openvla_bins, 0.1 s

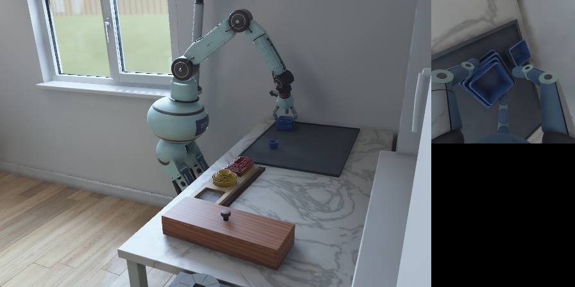R 375 -149 2066, 18 64 74, 95 -30 4, 70, tips 0 -53 147, 23 13 144, -42 25 147. Base. Camera 700, -4 -93 -36

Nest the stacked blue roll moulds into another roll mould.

128 128 128 128 128 128 99 128 128 128 128 128 128 128 128 128 128 128 128
